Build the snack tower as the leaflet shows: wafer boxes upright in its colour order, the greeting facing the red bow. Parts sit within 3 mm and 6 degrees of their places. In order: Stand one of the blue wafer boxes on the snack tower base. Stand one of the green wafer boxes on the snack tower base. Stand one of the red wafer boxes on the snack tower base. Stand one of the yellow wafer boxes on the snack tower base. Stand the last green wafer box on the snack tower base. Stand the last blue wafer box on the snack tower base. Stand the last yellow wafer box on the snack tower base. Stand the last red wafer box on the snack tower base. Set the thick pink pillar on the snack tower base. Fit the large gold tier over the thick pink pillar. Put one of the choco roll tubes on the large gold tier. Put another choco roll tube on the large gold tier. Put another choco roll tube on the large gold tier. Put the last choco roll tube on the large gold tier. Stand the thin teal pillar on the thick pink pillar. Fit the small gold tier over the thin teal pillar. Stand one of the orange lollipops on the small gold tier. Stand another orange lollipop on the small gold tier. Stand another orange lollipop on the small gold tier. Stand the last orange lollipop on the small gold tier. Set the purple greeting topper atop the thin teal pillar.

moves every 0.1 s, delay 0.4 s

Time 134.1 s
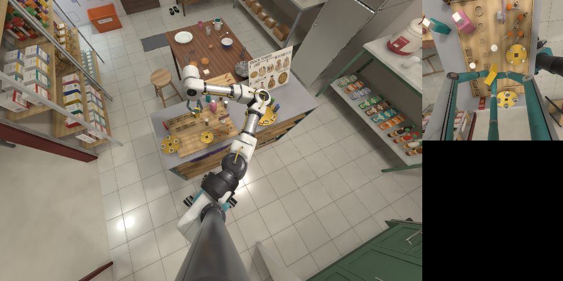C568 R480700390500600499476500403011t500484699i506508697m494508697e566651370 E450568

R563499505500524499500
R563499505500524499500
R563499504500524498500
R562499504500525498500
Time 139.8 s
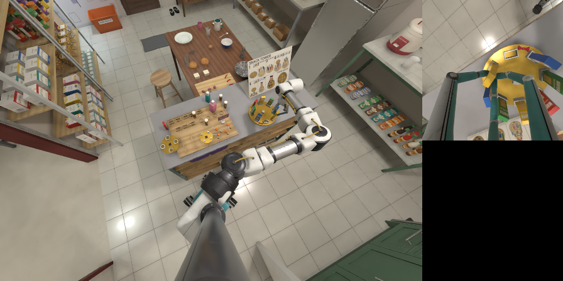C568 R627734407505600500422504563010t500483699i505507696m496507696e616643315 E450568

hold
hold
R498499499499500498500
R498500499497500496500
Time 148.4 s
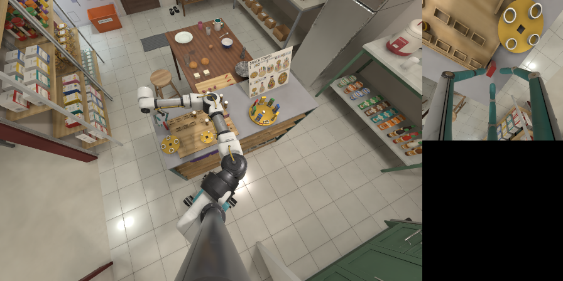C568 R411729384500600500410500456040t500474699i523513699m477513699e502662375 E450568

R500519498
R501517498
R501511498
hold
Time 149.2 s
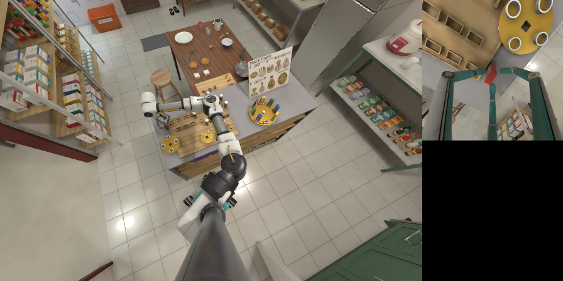C568 R411739384500600500410500456040t500474699i523513699m477513699e502666374 E450568

Rt500505500i496498500m504498500
Rt500505500i496498500m504498500
Rt500505500i496498500m504498500
Rt500505500i496498500m504497500
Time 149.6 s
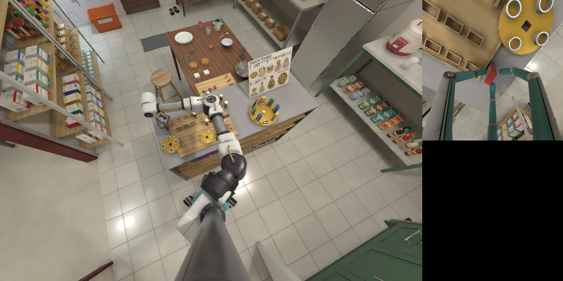C568 R411739384500600500410500456033t500478699i520512699m480512699e502666374 E450568

Rt500499500i496497500m500499500
Rt500504498i496497498m504497498
Rt500509497i493494497m509494496
Rt500513496i489492495m513492495
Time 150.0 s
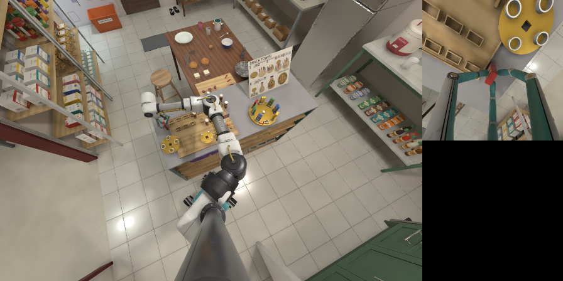C568 R411739384500600500410500456023t500483700i516510699m484510700e502666374 E450568

hold
Rm506492497
Ri495492498m502492499
Ri496492498m502491499
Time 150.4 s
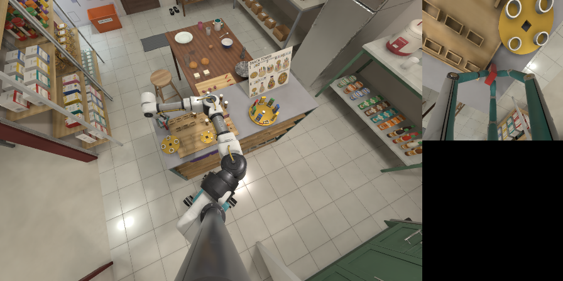C568 R411739384500600500410500456017t500484699i512509698m489509698e502666374 E450568

Ri494493497m507493497
hold
R500492499
R501480499
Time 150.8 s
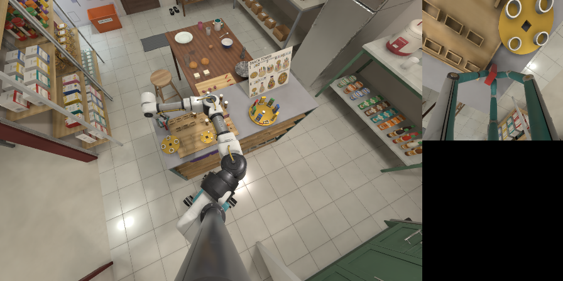C568 R411739384500600500410500456013t500484699i508508697m492508698e502666374 E450568

R502464499
R505449499500501500500m504492497
R512440499500503500500
R521436500500506500500e517471507
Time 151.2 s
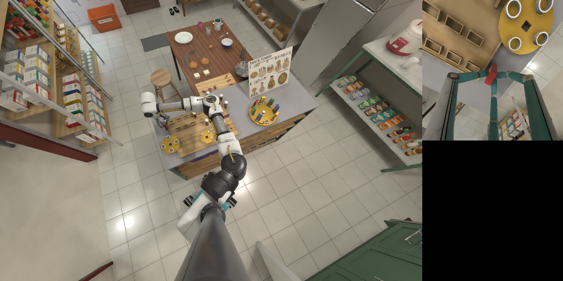C568 R411738384500600500410500456012t500484699i507508697m494508697e502666374 E450568

R533441500500509500500
R545450501499512499500
R555463502499515499500
R562476502499517499500
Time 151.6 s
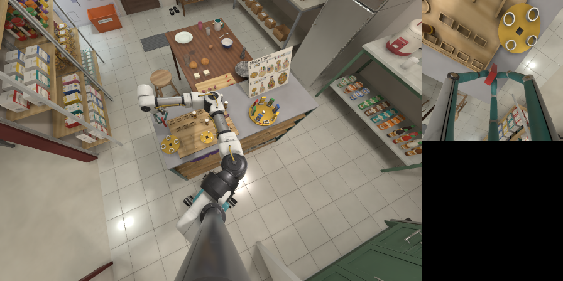C568 R413722384500600500409500458012t500484699i507508697m494508697e504661376 E450568

R567487503499518499500
R569493503499518499500
R569497503499518499500i496492498m503491498
R569498502499519499500
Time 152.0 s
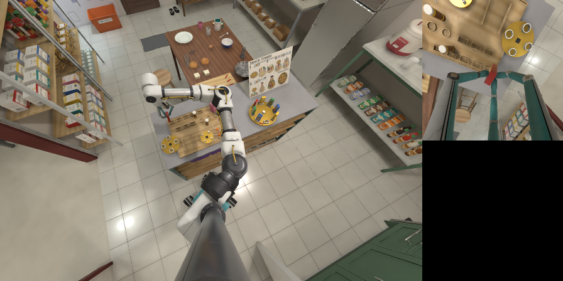C568 R428706385500600500404500472012t500484699i507508697m494508697e516653378 E450568

R569498502499519499500
R569498502499519499500i495493497m506493497
R569498503499519499500
R569498502499519499500
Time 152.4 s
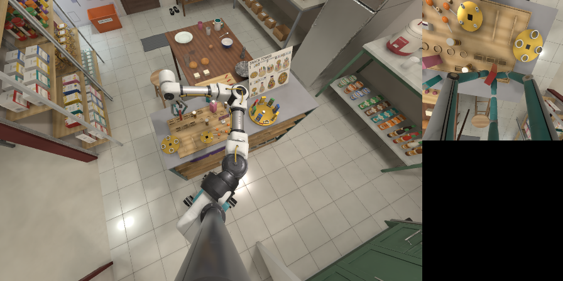C568 R451704387500600499400500492012t500484699i507508697m493508697e537652378 E450568

R569498503499519499500
R569497502499518499500
R569498503500518499500
R569498502500518499500
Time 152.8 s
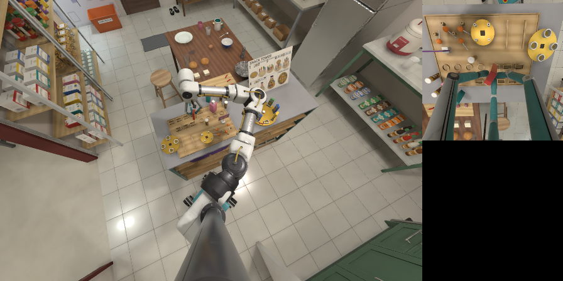C568 R474704388500600498401500515012t500484699i507508697m494508697e559651373 E450568

R569498502500519499500
R569497502499519499500e547494458
R569497503499519499500e543497457
R569498503499519499500e539497456
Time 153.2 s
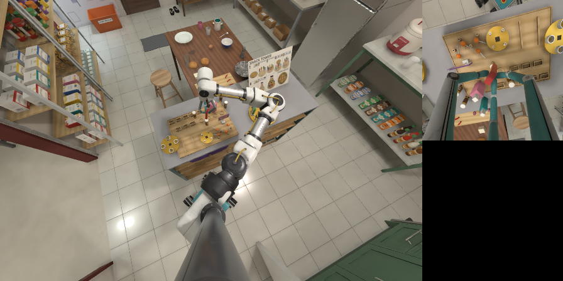C568 R497704390500600498407501536012t500484699i507508697m494508697e579649363 E450568

R569499503500519499500e535496456
R569499502500519498500e532496456
R569497502500518498500
R569497502500518498500
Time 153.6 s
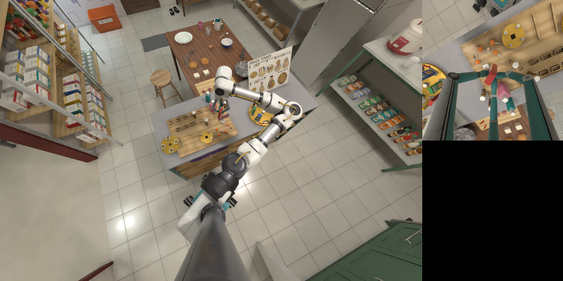C568 R520704392500600497417502555011t500484699i507508697m494508697e596647349 E450568

R569498503500519499500
R569498503500519499500e517498465
R569498503499519499500e514492468
R568498503499519498500e511486471
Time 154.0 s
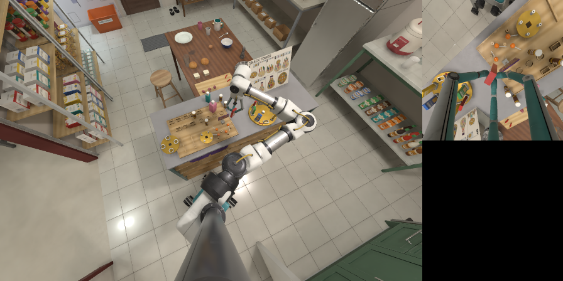C568 R543704393500600497431503572011t500484699i507508697m494508697e607646334 E450568

R568498503500519498500e509483473
R568498503500519498500e507488477
R568500503501518498500e506494480
R568505503500518498500e504498486
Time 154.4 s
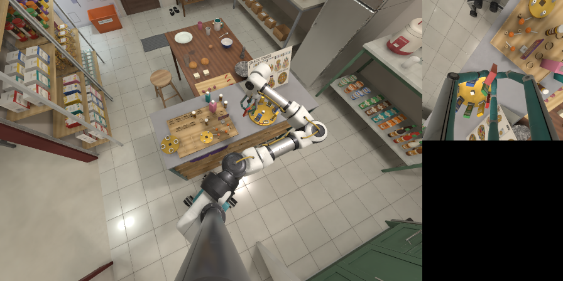C568 R566703395500600496448504586011t500484699i507508697m494508697e614644321 E450568

R564515503500517498500
R558528503500516499500
R547540502500513499500
R534551501500510499500
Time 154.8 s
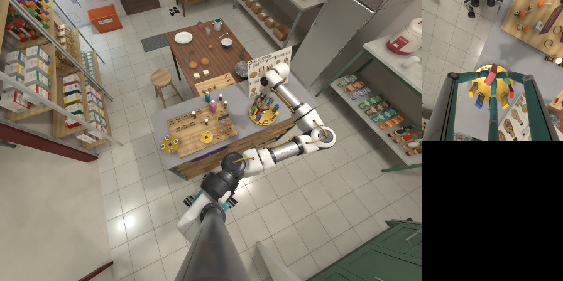C568 R589703396501600495469505595011t500484699i507508697m494508697e617640312 E450568

R520552500e500514504
R510545500501503499500
R503530500m504492498
R500515499
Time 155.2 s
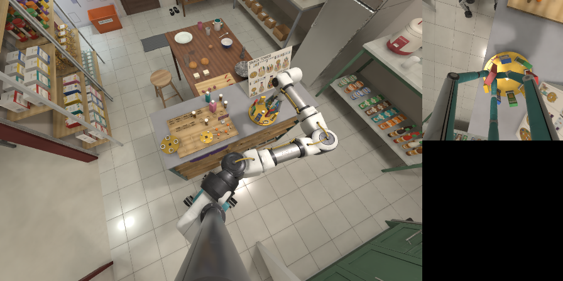C568 R608714398500600494486506599011t500484699i507508697m494508697e618640309 E450568

R498505499
hold
hold
hold
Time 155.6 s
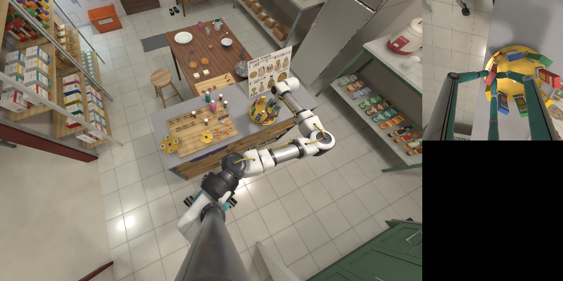C568 R613728398501600495490505599011t500484699i507508697m494508697e618643309 E450568

hold
hold
R497498501
hold
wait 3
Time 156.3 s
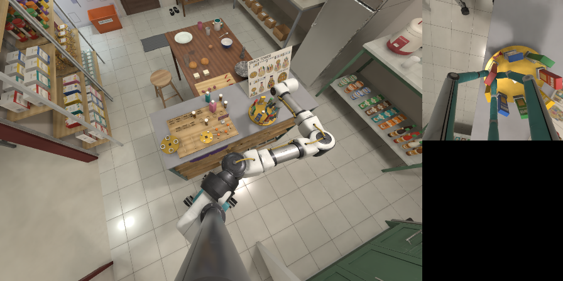C568 R612729398501600495490505599011t500484699i507508697m494508697e618644309 E450568

R499501500498500499500
R499504500497501498500
R499505500
R499505499
R499505499
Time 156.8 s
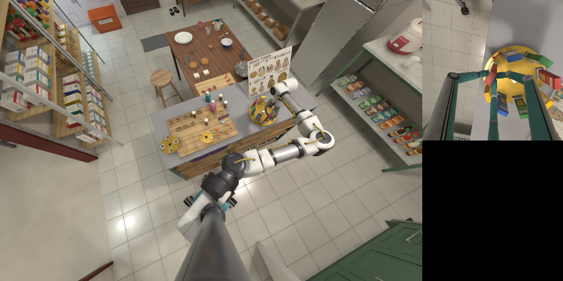C568 R612729398501600495490505599011t500484699i507508697m494508697e618644309 E450568

R499507499
R499510499
R499512500
R499510499
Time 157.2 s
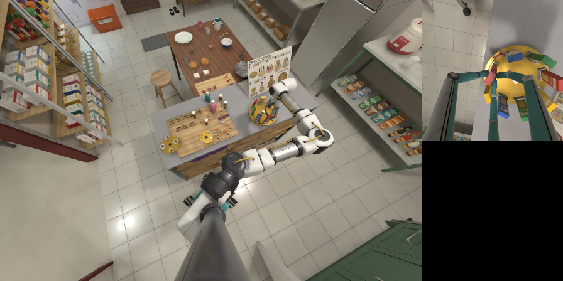C568 R612731398502600492491508599011t500484699i507508697m494508697e617643311 E450568

hold
Rm505493497
hold
hold
